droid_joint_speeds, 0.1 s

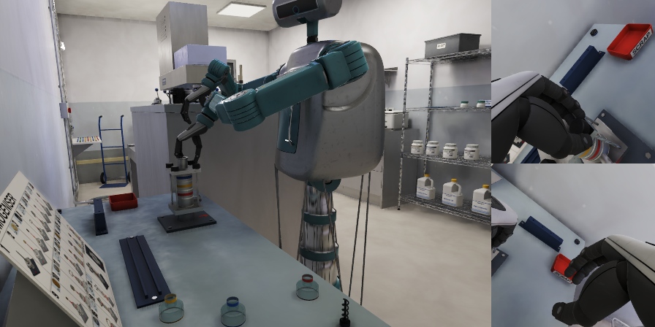R joints 68 60 -53 133 59 -92 59, 418 -233 342, 0 0 -100, 100 8 0, 38, tips 14 20 124, 24 73 125, 7 73 125. L joints 69 0 -83 90 29 -95 85, 457 -78 208, 0 0 -100, -100 -3 0, 21, tips 16 -27 125, 24 -62 125, 7 -63 126. Torso joints 448. Base. Camera 490 1068 393, -20 -96 -18, -98 21 -3

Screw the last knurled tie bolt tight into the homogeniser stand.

[-0.08, 0.08, -0.01, -0.01, -0.03, 0.11, -0.04, 0.60, 0.000, 0.000, 0.000, 0.000, 0.000, 0.000, 0.000, 0.000, 0.000, 0.18, 0.63, -0.13, 0.16, 0.80, 1.71, -2.04, 0.98, 0.019, -0.119, -0.050, -0.010, 0.058, -0.021, 0.000, 0.049, -0.029, 0.018, 0.000, 0.000, 0.00]
